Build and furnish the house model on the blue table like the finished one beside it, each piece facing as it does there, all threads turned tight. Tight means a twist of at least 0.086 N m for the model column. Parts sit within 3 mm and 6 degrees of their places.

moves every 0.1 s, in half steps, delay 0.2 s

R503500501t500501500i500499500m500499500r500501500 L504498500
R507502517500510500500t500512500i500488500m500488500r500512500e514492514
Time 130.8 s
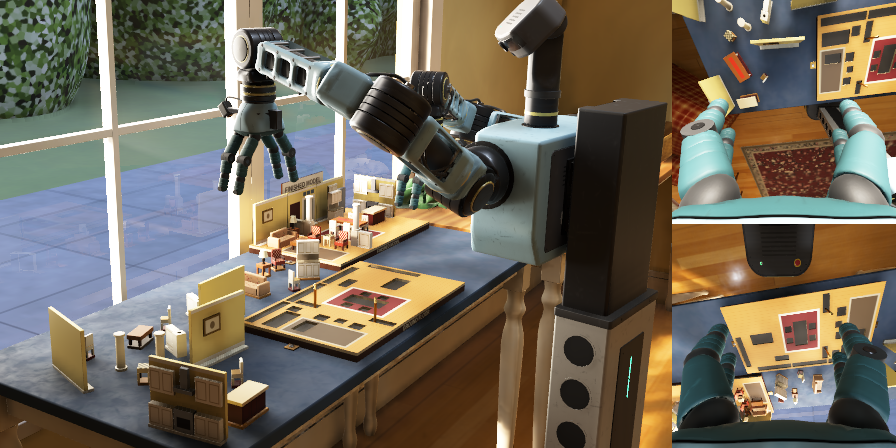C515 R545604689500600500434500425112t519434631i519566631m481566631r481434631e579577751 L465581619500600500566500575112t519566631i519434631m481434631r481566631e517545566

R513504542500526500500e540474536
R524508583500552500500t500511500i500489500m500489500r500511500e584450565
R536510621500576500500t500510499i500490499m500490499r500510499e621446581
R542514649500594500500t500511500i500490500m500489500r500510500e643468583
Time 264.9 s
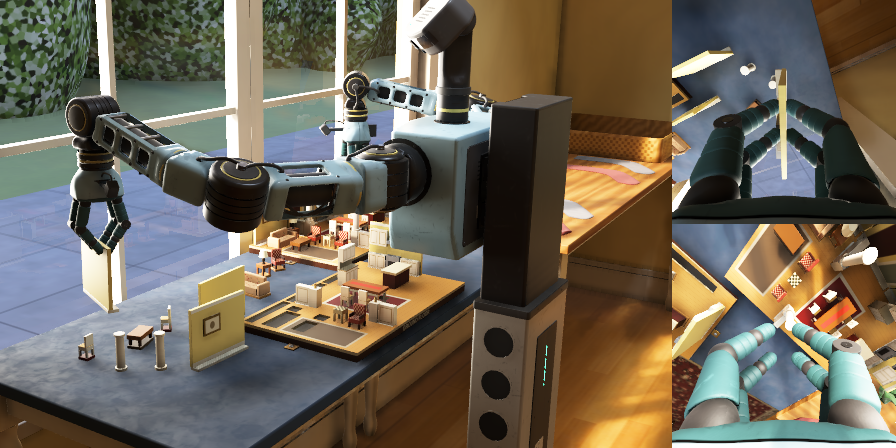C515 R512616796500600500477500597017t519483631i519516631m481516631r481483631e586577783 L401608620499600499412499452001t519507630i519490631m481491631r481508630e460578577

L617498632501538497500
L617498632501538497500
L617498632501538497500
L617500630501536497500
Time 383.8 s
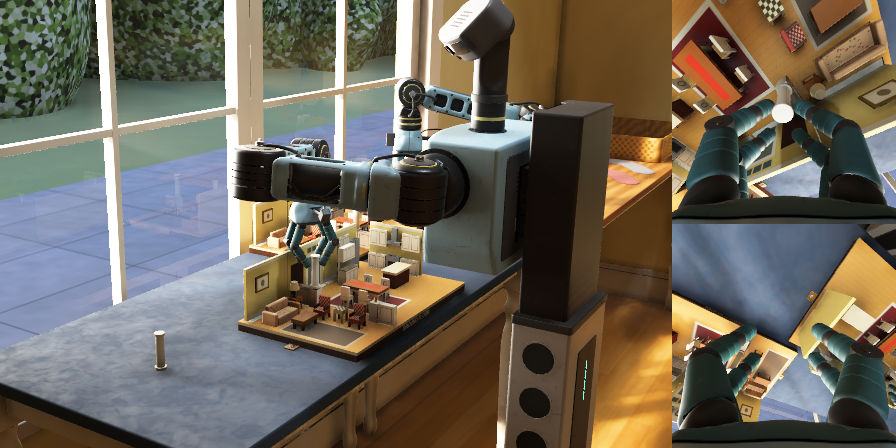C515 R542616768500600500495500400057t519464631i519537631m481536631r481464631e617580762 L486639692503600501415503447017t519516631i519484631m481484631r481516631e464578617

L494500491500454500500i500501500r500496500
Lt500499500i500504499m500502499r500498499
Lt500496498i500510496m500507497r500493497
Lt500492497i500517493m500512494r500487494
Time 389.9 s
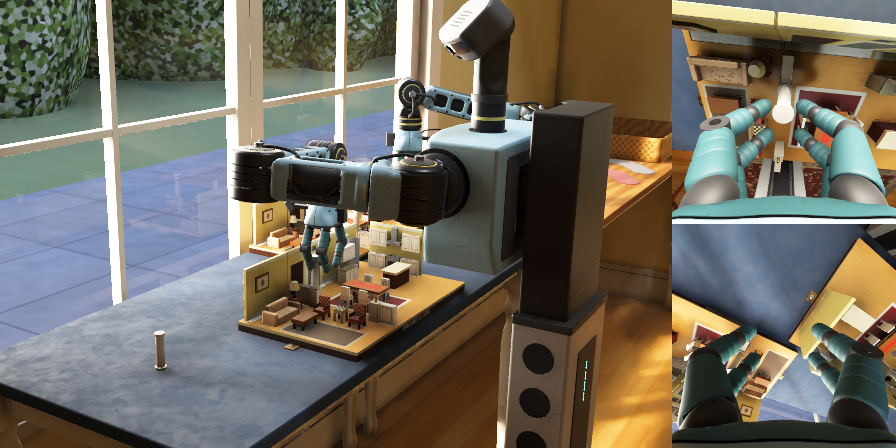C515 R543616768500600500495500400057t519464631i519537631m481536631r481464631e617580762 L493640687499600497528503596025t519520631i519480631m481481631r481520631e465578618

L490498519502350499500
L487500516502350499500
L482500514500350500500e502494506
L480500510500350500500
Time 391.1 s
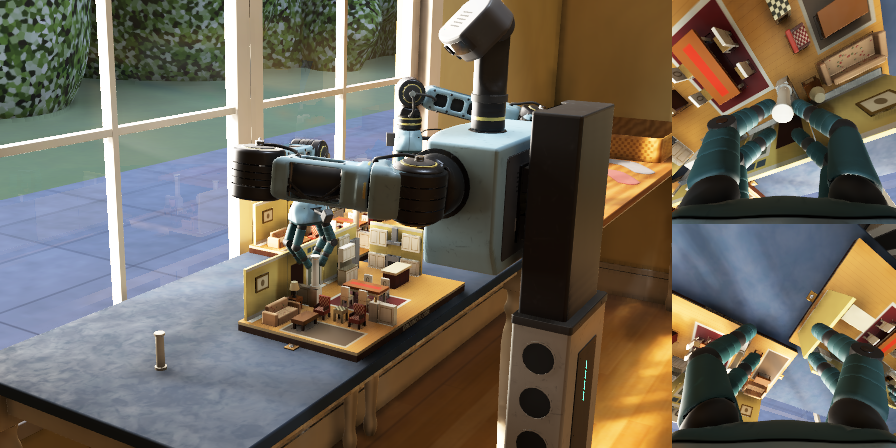C515 R542616768500600500495500400057t519464631i519537631m481536631r481464631e617580762 L485640692502600502420503440014t519514631i519484632m481484631r481516631e464578617

L498498494500478500500t500491495i500515493m500513494r500487494
Lt500490495i500517492m500514493r500486493
Lt500489496i500518492m500511495r500489495
L501498497i500517493r500492497
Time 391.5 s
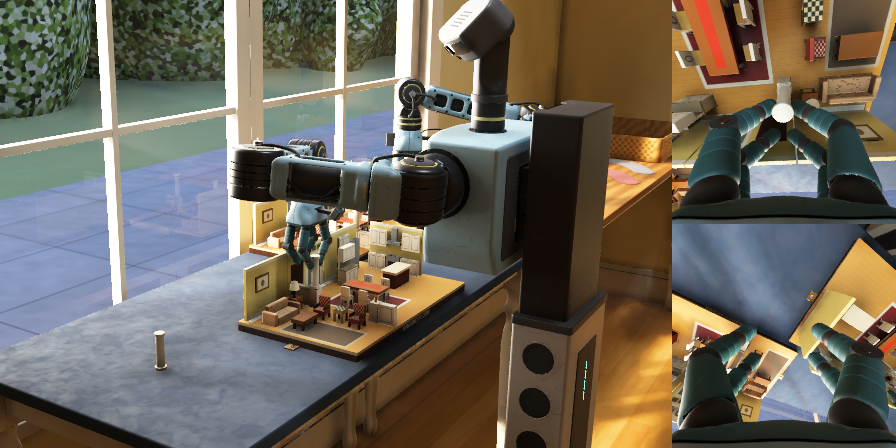C515 R542616768500600500495500400057t519464631i519537631m481536631r481464631e617580762 L484640691502600502439503421010t519512630i519486631m481493628r481507628e464577616

hold
L502498499500510500500t500490496
L504498500500526500500
L508498503500552500500
L511498506500580500500
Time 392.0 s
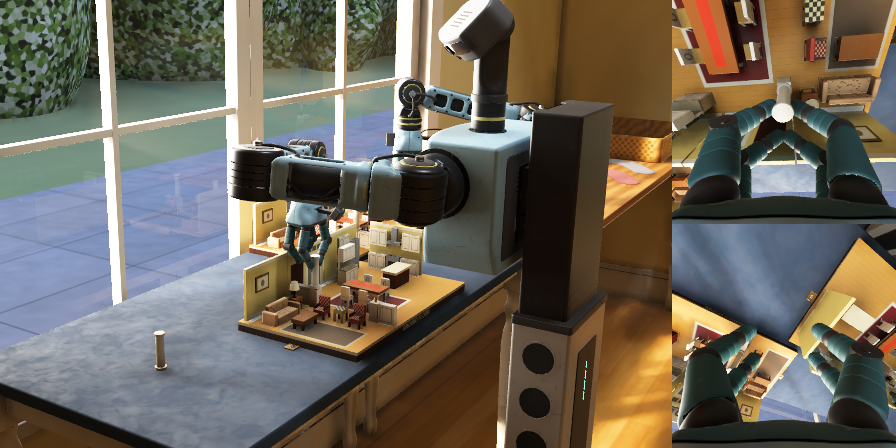C515 R542616768500600500495500400057t519464631i519537631m481536631r481464631e617580762 L484640691502600502437503423010t518512631i519486631m481494628r481506628e464578616

L516498507500608500500
L520498507500628500500
L523498504500640500500
L525498499500646500500
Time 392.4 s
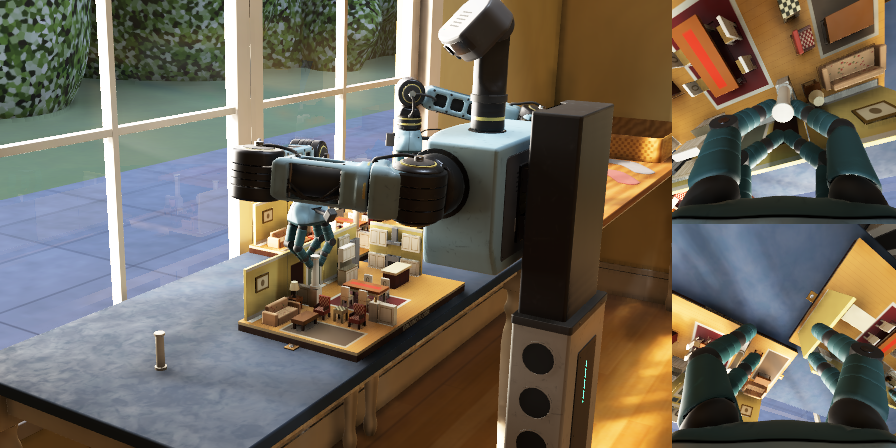C515 R542616768500600500495500400057t519464631i519537631m481536631r481464631e617580762 L486640693503600501409503459010t518512631i519486631m481494628r481506628e465578619

L525498492500648500500e504496511
L523498488500650500500
L521498483500650500500
L517498478500650500500
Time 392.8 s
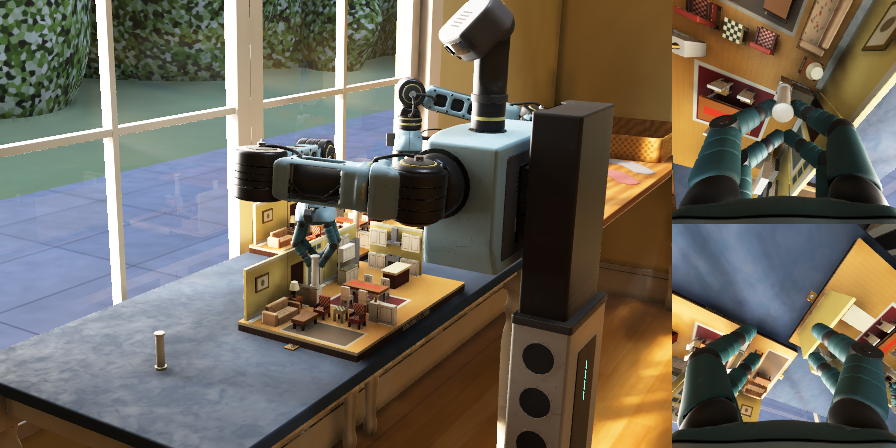C515 R543616768500600500495500400057t519464631i519537631m481536631r481464631e617580762 L490640693502600499408502540010t518512631i519486631m481494628r481506628e466578621

L512498476500650500500
L509498473500650500500
L502498473500650500500
L498498473500650500500
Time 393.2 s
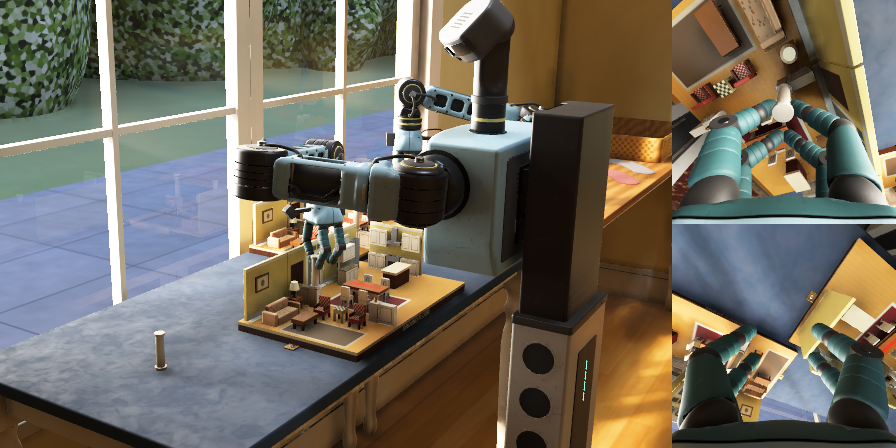C515 R543616768500600500495500400057t519464631i519537631m481536631r481464631e616580762 L493640690500600498470502595010t518512631i519486631m481494628r481506628e465579619

L491498473498650501500
L486498475500648500500
L483498479500648500500e495492476
Re498498501 L479498485500648500500
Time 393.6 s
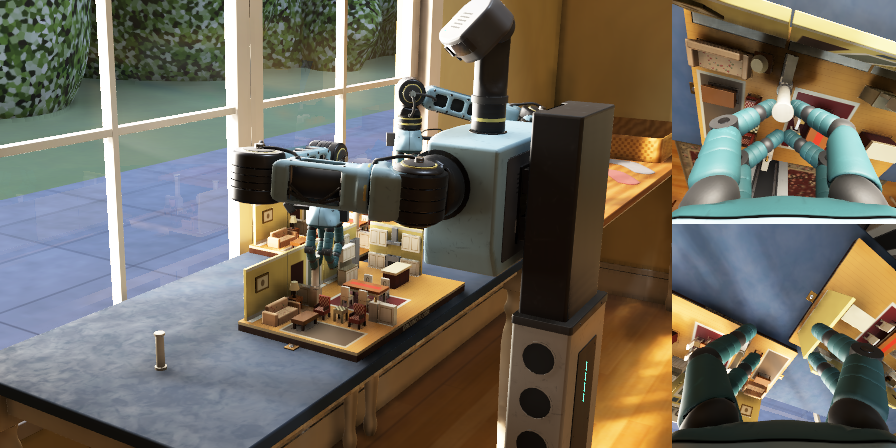C515 R543616768500600500495500400057t519464631i519537631m481536631r481464631e616580762 L493640686498600498553503585010t518512631i519486631m481494628r481506628e464579616

L476498488500650500500
L475498493500650500500
L476500499500650500500
L476498505500650500500
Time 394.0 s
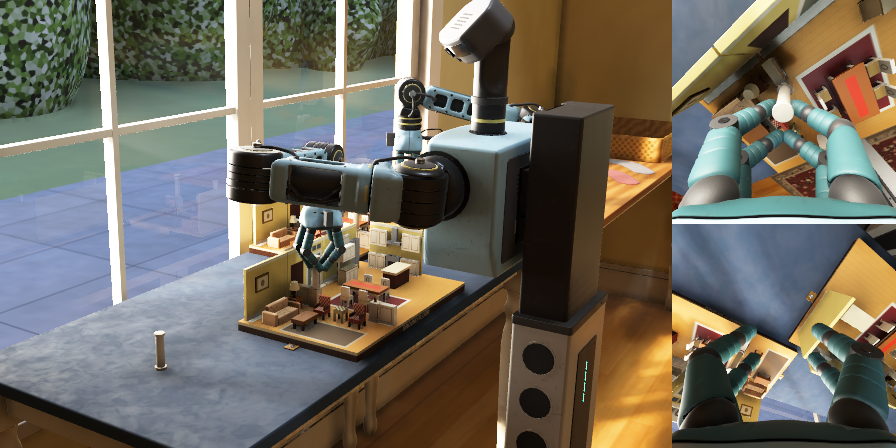C515 R542616768500600500495500400057t519464631i519537631m481536631r481464631e616580762 L490640683497600500599503516010t518512631i519487631m481494628r481506628e463577612

L478498509500650500500
L480498514500650500500
L485498517502644499500
L490498517502636499500
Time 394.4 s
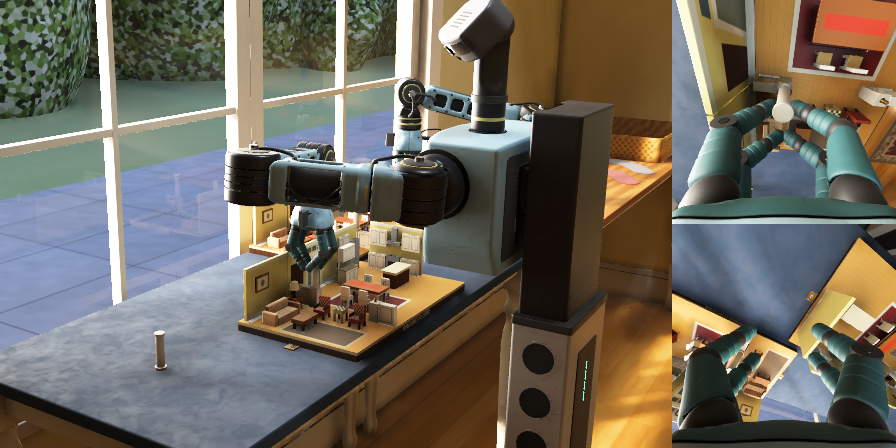C515 R542616768500600500495500400057t519464631i519537631m481536631r481464631e617580762 L485640684498600501577502436010t518512631i519487631m481494628r481506628e463578611

L493498516502616499500
L498498512501590502500
L501498508501560502500
hold
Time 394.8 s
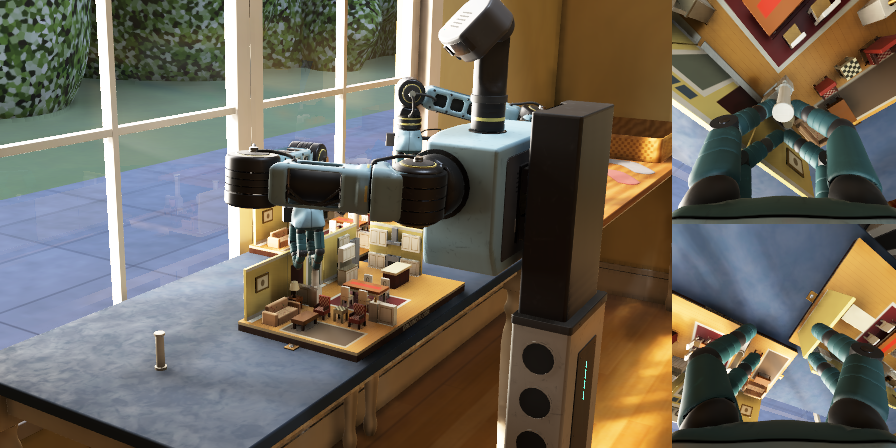C515 R542616768500600500495500400057t519464631i519537631m481536631r481464631e617580762 L484640687500600503513503401010t519512631i519487631m481494628r481506628e463579612

hold
hold
L501498497
hold
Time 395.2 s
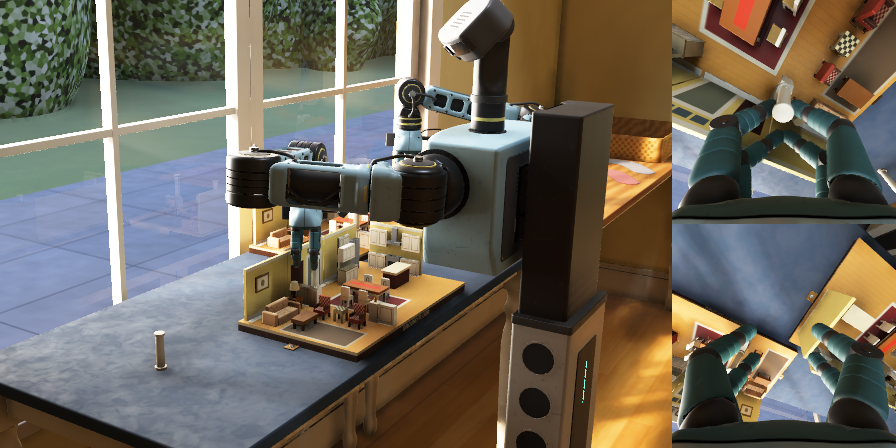C515 R542616768500600500495500400057t519464631i519537631m481536631r481464631e617580762 L484640688500600503493503400010t519512631i519487631m481494628r481506628e463580613

L501498497500498500500t500493497i500513494m500506497r500495497
L502498495500484500500t500498499i500505498m500502499r500498499
L501498491500464500500t500501500i500499500m500499500r500501500
L503498486500434500500t500503500i500497500m500497500r500503500
L505498481500406500500t500505500i500495500m500495500r500505500
L509500479502380499500t500506500i500494500m500492502r500509502e499492492
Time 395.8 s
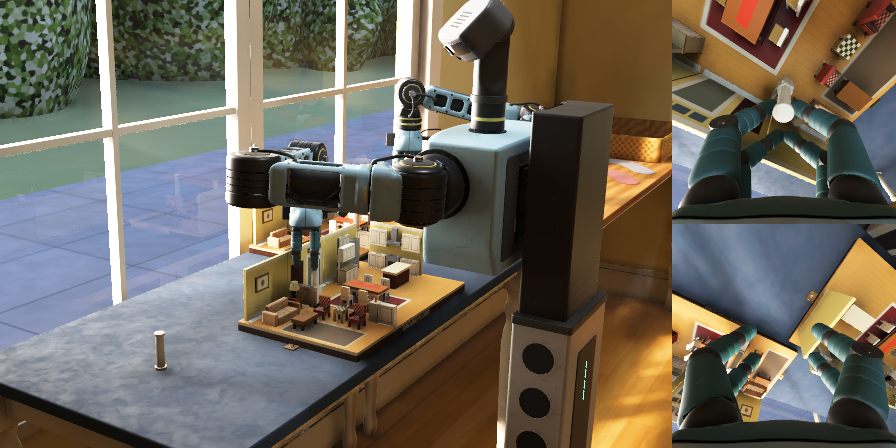C515 R542616768500600500495500400057t519464631i519537631m481536631r481464631e617580762 L484640688500600503505503400013t518514631i519485631m481493628r481507628e463579612

L513500480502364499500m500491502r500510502
L516500481502354499500i500498499m500492502r500508502
L521500483500350500500m500494502r500506502
L523500488500350500500
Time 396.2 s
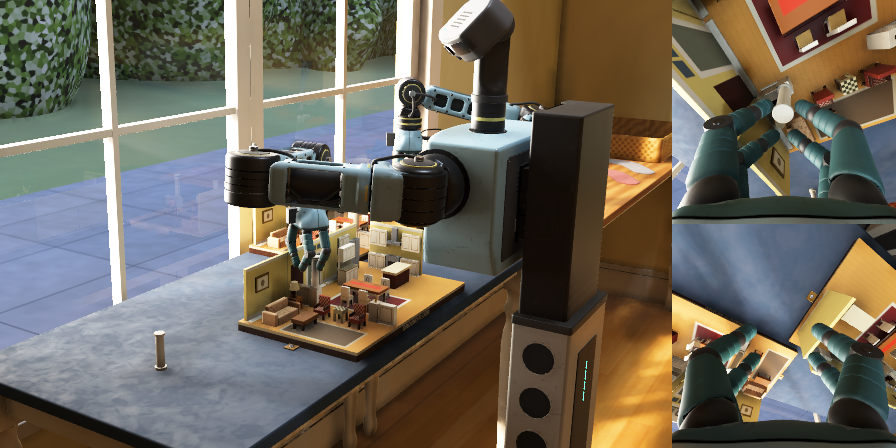C515 R543616768500600500495500400057t519464631i519537631m481536631r481464631e617580762 L485640685498600503566503425024t518520631i519480631m481485630r481515630e463578611

L526498494500350500500
L525498499500350500500
L523498504500348500500i500500501m500499500r500501500
L523500508500348500500e506496526
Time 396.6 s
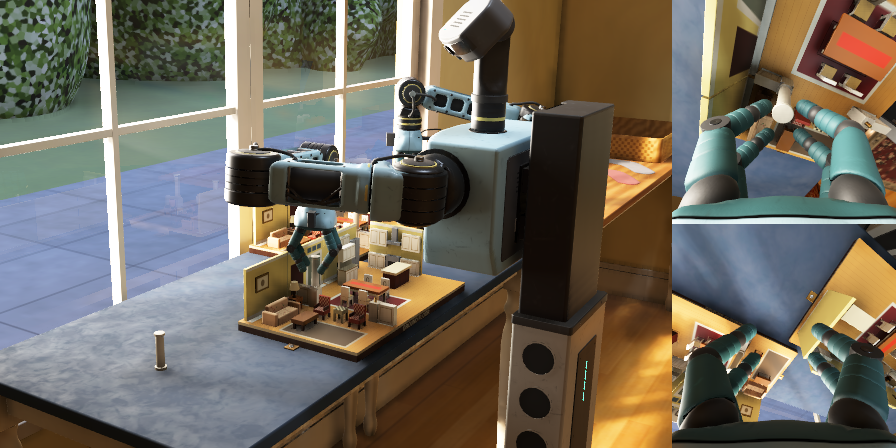C515 R543616768500600500495500400057t519464631i519537631m481536631r481464631e617580762 L489640683497600500600503501024t518520631i519480630m481481631r481519631e463579612

Re498500501 L519500514500348500500
L516500517500350500500
L512500519500350500500
L506498521501350502500e507498523
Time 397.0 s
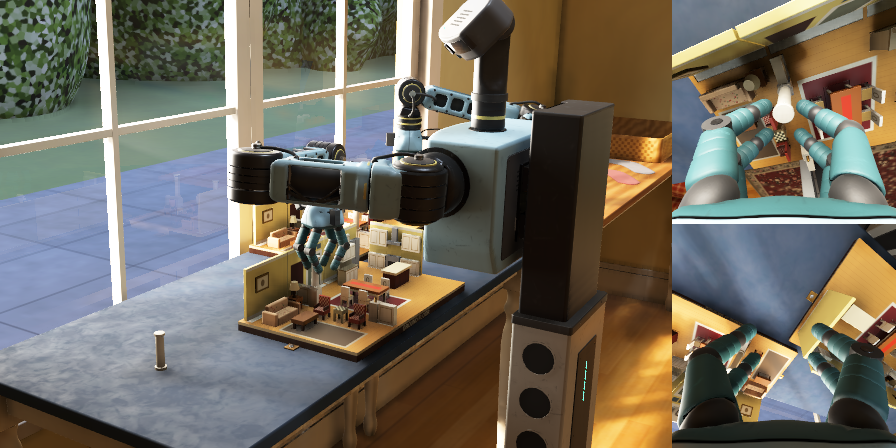C515 R543616768500600500495500400057t519464631i519537631m481536631r481464631e617580762 L492640685498600498564503577025t518520631i519480631m481480631r481520631e464579616

L500498522501350502500e507494519
Re498502501 L496498521501350502500
L491500521503350501500
L486498519502350499500
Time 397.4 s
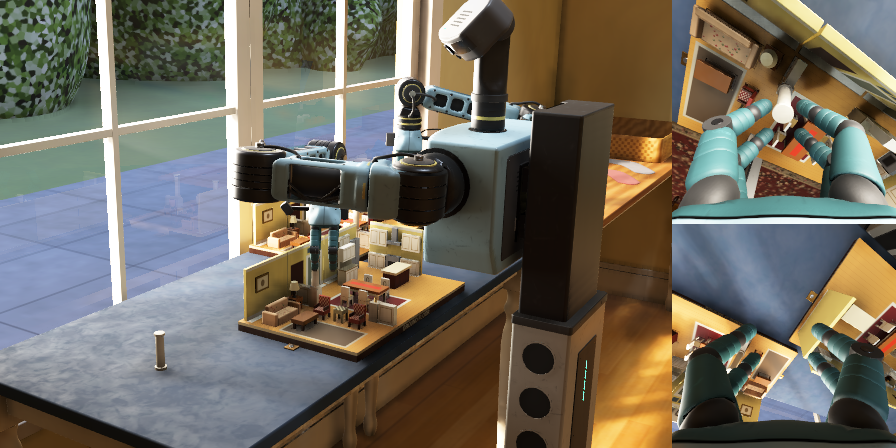C515 R543616768500600500495500400057t519464631i519537631m481536631r481464631e616581762 L493640689500600497484503599024t518520631i519480631m481480631r481520631e465578620

L484500513502352499500t500495500i500506500m500505500r500495500
L480498508500358500500
L480498504500372500500i500506500m500505500r500495500
L483500500500396500500t500495500i500506500m500505500r500495500
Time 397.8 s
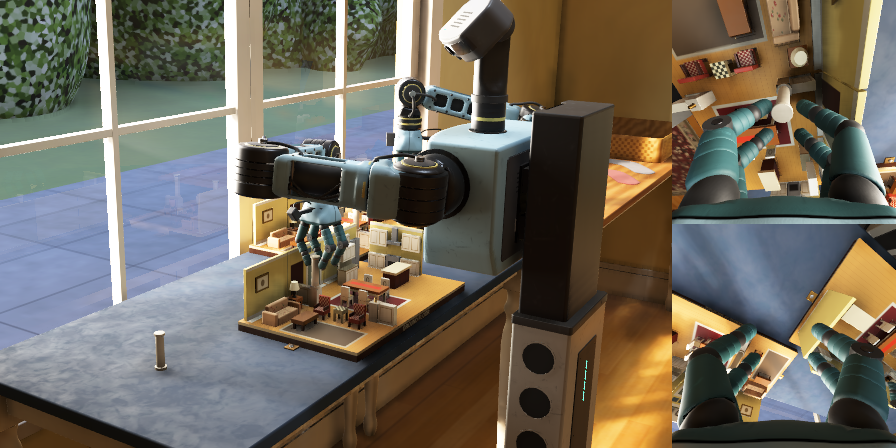C515 R542616768500600500495500400057t519464631i519537631m481536631r481464631e617580762 L491640692502600499415503552020t518518631i519482631m481482631r481518631e466577621

L488500498500424500500t500495500i500501499m500505500r500495500
L493500499500456500500i500501499m500505500r500495500
Lt500501500m500505500r500495500
Lt500501500m500505500r500495500
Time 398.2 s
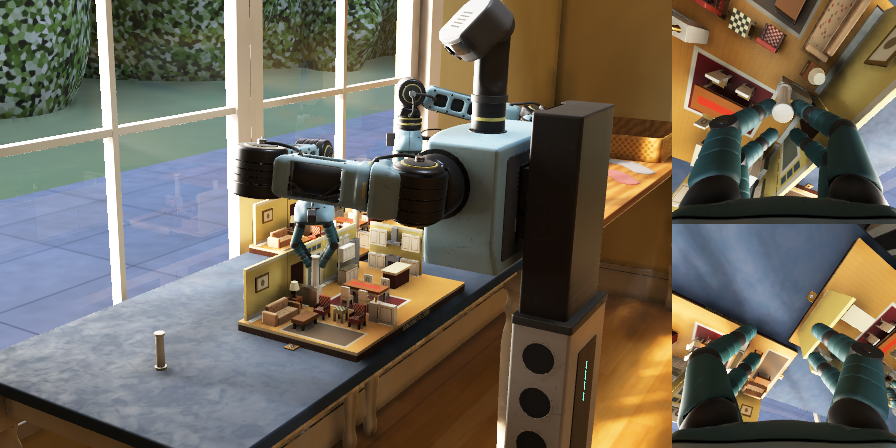C515 R543616768500600500495500400057t519464631i519537631m481536631r481464631e617580762 L488640693503600500400503497013t518513631i519485632m481487631r481513631e465577620

L501498497501498502500m500505500r500495500
Lm500505500r500495500
Lt500493497i500510496m500508496r500492496
Lt500482492i500526487m500523486r500477486
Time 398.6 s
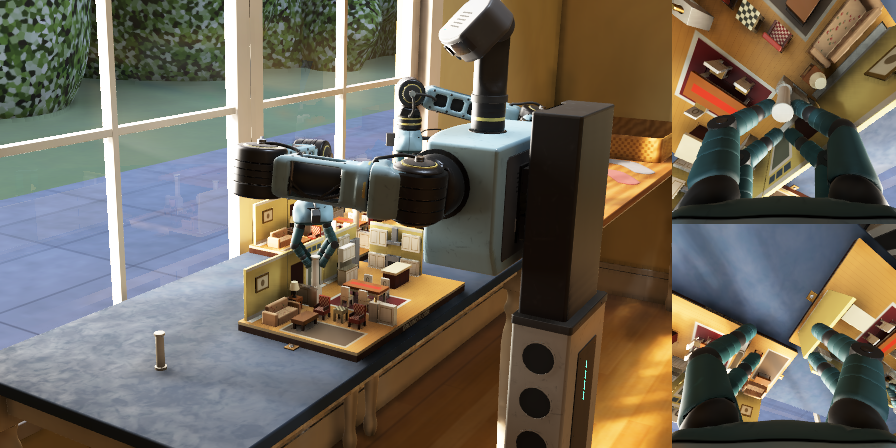C515 R543616768500600500495500400057t519464631i519537631m481536631r481464631e617580762 L488640693503600500400503492014t518514631i519484631m481493631r481508631e465577620

L503500497500510500500t500473484i500539474m500535472r500465472
L505498496500526500500t500473483i500541470m500536469r500464469
L509498496500552500500m500536470r500464470
L515498494500580500500t500474484
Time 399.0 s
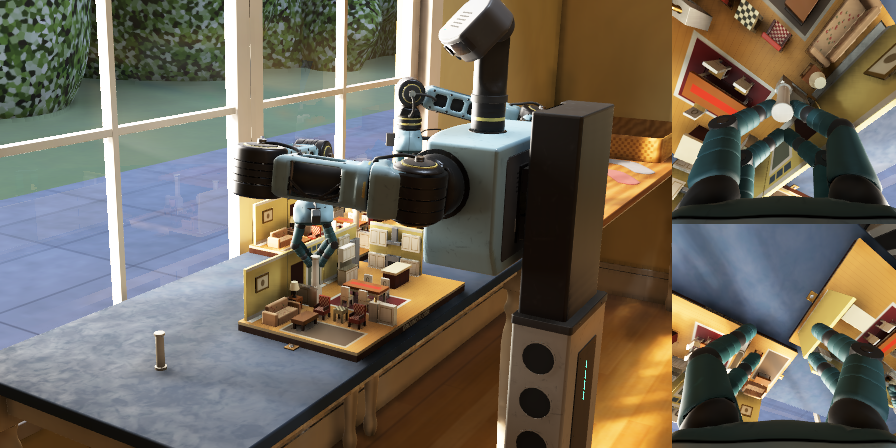C515 R542616768500600500495500400057t519464631i519537631m481536631r481464631e617580762 L488640693502600500400502497008t518511630i519486631m481495630r481505630e465577620

L519498493500608500500
L521498487500628500500
L521498483500642500500
L517498478500648500500
